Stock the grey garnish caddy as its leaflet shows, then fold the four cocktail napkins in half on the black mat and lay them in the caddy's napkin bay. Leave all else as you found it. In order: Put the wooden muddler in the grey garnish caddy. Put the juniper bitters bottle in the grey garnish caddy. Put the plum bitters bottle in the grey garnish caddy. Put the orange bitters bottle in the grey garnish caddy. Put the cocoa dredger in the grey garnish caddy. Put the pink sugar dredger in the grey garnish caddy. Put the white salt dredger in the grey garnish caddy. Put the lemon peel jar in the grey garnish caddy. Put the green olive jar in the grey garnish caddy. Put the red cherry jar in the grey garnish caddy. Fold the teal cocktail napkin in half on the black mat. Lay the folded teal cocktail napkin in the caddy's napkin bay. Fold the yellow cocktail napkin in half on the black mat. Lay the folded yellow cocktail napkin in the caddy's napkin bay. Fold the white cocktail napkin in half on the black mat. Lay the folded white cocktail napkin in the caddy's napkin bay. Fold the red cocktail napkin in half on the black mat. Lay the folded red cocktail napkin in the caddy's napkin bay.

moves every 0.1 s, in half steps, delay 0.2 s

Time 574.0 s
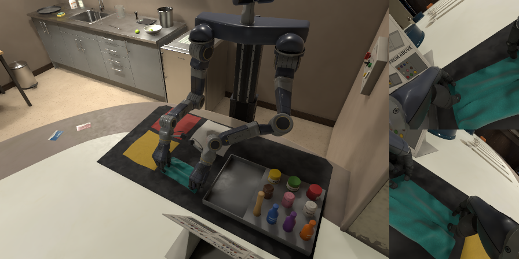C543 R458746444512599496452502412008t515534625i515571626m506543574r490540566l478539560e494710540 L495746418490599508550498586009t516466624i515427626m506457574r490460566l479461560e590682451

Rt499505500 Lt500496500
Rt500505500 Lt500496500
R503504505t500505500i500498500 L503504505t499496500
Rt500506500i500499500 Lt499496500
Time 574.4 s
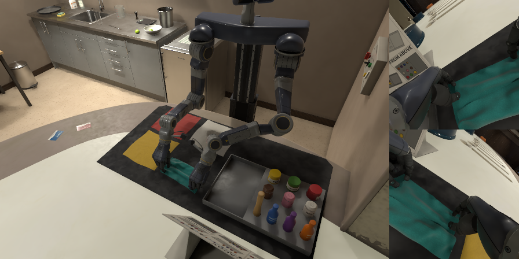C543 R458746444512599496452502412003t515540625i515571626m506543574r490540566l478539560e494710540 L495746418490599508550498586004t516461625i515428626m506457574r490460566l479461560e591682451

R503506505 Lt500494500
Rt500505499
Rt501506498i501490499m500500499r500500499l501500499
Rt501512495i502483496m500500497r500500497l501500497 Lt500496498i500509499m500500499r500500499
